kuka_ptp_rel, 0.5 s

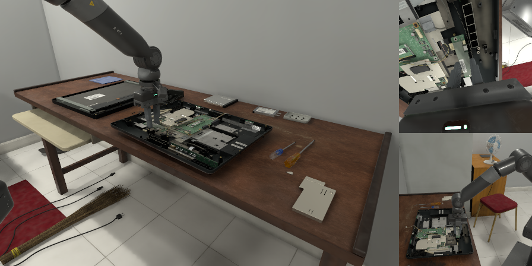R joints -61 47 -14 84 14 50 90, 461 517 60, 0 1 -100, -74 -68 0, 23. Camera 526 -313 414, 11 89 -44, 99 -12 0

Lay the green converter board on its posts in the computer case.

PTP_REL {A1 0.96, A2 1.78, A3 0.51, A4 -0.88, A5 0.07, A6 -0.98, A7 -1.36}
GRIP(13.5)
